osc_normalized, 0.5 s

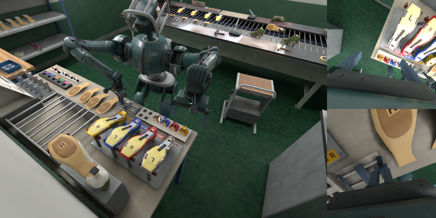R 301 -117 828, 0 0 -100, -42 -91 0, 12. L 535 393 1126, 0 0 -100, 0 -100 0, 110. Base. Camera 969 433 1620, -65 -22 -72, -35 94 3

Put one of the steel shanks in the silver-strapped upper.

[0.237, 0.182, 0.500, -0.041, -0.106, 0.056, 1.00, 0.000, 0.000, 0.000, 0.000, 0.000, 0.000, -1.00, 0.000, 0.000, 0.000]
